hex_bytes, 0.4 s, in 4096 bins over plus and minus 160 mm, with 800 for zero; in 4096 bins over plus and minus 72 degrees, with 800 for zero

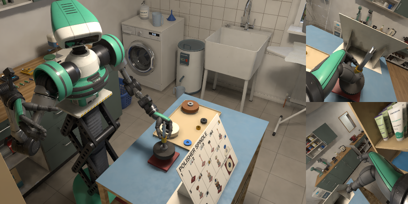R -360 557 684, 95 32 -3, -4 3 -100, 96, tips 15 -12 123, 21 106 124, 4 106 125, -13 107 122, -28 104 102. L 44 915 977, -2 56 -82, -100 -1 2, 13, tips 15 -25 124, 15 -62 125, 7 -45 63, -10 -43 56, -22 -41 51. Base. Camera 1076, -1 58 81, 100 2 0

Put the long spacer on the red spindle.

8008008008008008000008008008008008008008008008008008008008008008006D67F98C8800800800FF8800800800800800800800800800800800800800800800800800800
